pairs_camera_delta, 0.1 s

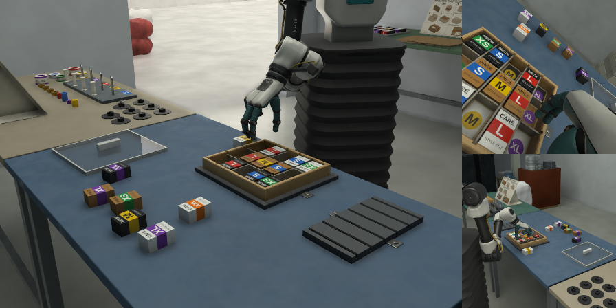R 88 -62 1263, 1 93 37, -79 23 -57, 71, tips 15 3 124, 24 90 126, 6 90 125, -10 41 60, -21 39 54. Base. Camera 499, -2 -93 -38

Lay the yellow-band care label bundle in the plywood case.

position x=-28 y=-18 z=+44 rotation rx=+0.5 ry=+1.1 rz=+0.1 grip=-1 thumb thumb_x=+0 thumb_y=+1 thumb_z=+0 index index_x=+0 index_y=+0 index_z=+0 middle middle_x=+0 middle_y=+1 middle_z=+0 ring ring_x=+0 ring_y=-1 ring_z=+6 little little_x=+0 little_y=+1 little_z=+3 | base forward=+0 left=+0 turn_left=+0.0
